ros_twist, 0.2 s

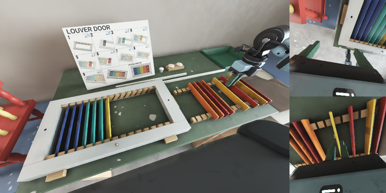R 434 -544 920, -1 0 -100, 0 -100 0, 16. L 341 351 1029, 0 0 -100, 0 -100 0, 110. Base. Camera 203 -21 1258, 61 -18 -77, -28 -96 0

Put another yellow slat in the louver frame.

right_twist: {linear: {x: 0.001, y: -0.001, z: -0.061}, angular: {x: 0.00, y: 0.00, z: 0.00}}
right_gripper: {position: 0.016}
left_twist: {linear: {x: 0.000, y: 0.000, z: 0.000}, angular: {x: 0.00, y: 0.00, z: 0.00}}
left_gripper: {position: 0.110}
cmd_vel: {linear: {x: 0.000, y: 0.000}, angular: {z: 0.00}}
